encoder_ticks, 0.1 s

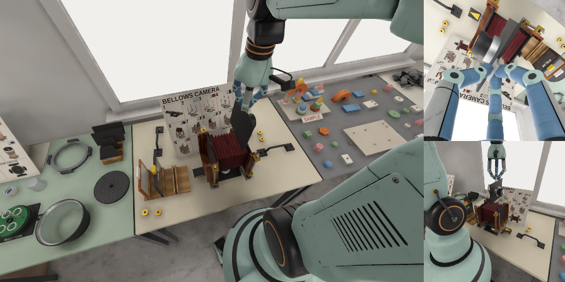R joints 15 -11 117 3 69 -94, 316 -76 418, 2 2 -100, 21 98 2, 1, tips 0 -11 146, 7 5 144, -4 5 145. Torso joints 310. Base. Camera 33 177 771, 50 -26 -83, -46 -89 0
2222,1920,3376,2081,2834,978,1,0,-11,146,7,5,144,-4,5,145,310,0,0,2048

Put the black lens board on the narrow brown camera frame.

2299,1927,3382,2082,2819,895,1,0,3,138,-8,-4,135,12,-6,133,310,0,0,2048
